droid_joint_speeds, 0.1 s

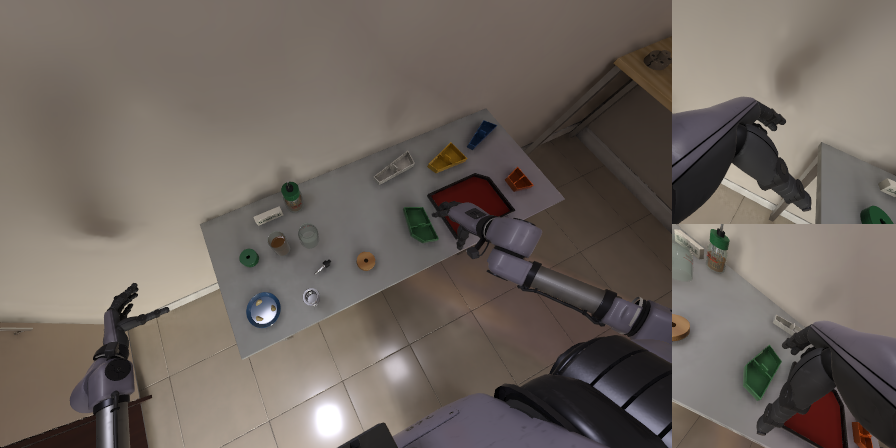R joints -45 57 117 12 -32 46, 315 -443 180, 0 0 -100, 100 0 0, 96, tips 15 -12 123, 26 105 124, 5 106 125, -16 106 122, -40 102 103. L joints -9 34 88 65 -22 30, 499 414 157, 46 -65 -60, -82 -57 0, 96, tips 15 12 123, 26 -105 124, 5 -106 125, -16 -106 122, -40 -102 103. Torso joints 700. Base. Camera 210 -24 927, 33 -16 -93, -43 -90 0

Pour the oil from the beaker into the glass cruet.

[0.03, -0.06, 0.01, 0.03, -0.04, -0.08, 0.00, 0.000, 0.000, 0.000, 0.000, 0.000, 0.000, 0.000, 0.000, 0.000, 0.000, 0.000, 0.000, 0.000, 0.000, 0.000, 0.00, 0.02, 0.00, 0.02, 0.00, -0.01, 0.00, 0.000, 0.000, 0.000, 0.000, 0.000, 0.000, 0.000, 0.000, 0.000, 0.000, 0.000, 0.000, 0.000, 0.000, 0.000, 0.000, -0.013, -0.315, 0.00]
